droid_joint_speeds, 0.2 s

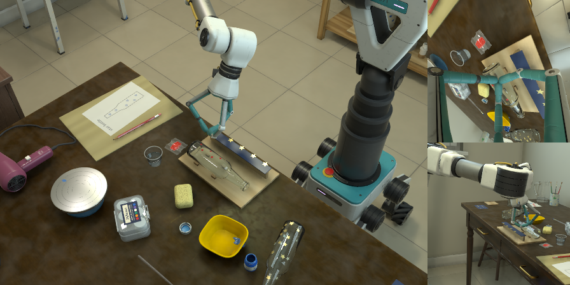R joints 85 65 -84 123 -121 76 122, 542 -230 67, 46 -1 -89, -43 87 -23, 1, tips 0 -9 168, 6 3 168, -5 2 168. Torso joints 262. Camera 1181 463 1087, -47 -48 -74, -70 72 -3

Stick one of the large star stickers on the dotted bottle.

[-0.04, -0.08, 0.00, -0.11, -0.29, -0.14, 0.06, 1.00, 0.000, 0.009, -0.004, -0.016, -0.004, -0.009, 0.016, -0.009, -0.009, 0.000]
